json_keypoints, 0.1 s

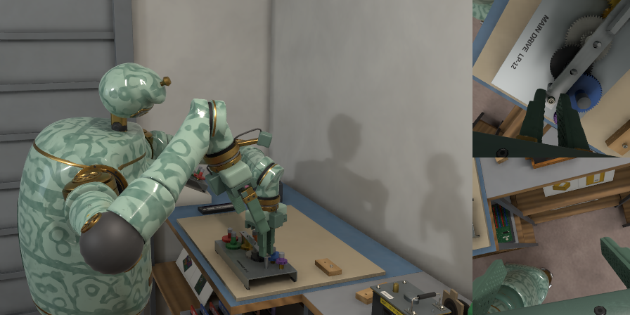R 399 -293 316, 39 14 -91, 34 -94 0, 110. L 454 54 93, 1 0 -100, 73 68 1, 15. Base. Camera 363 -1293 680, 1 97 -24, 100 -1 0
{"right": {"points": [352.4, -309.4, 425.2, 376.8, -231.7, 315.6, 421.0, -353.9, 315.9]}, "left": {"points": [452.5, 53.4, 213.1, 466.4, 65.6, 93.2, 441.0, 41.9, 92.9]}, "base": [0.0, 0.0, 0.000]}

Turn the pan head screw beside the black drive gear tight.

{"right": {"points": [352.5, -309.4, 425.1, 376.8, -231.7, 315.6, 421.1, -353.9, 315.9]}, "left": {"points": [454.2, 53.5, 213.6, 459.9, 70.1, 93.6, 448.6, 37.2, 93.6]}, "base": [0.0, -0.1, 0.000]}
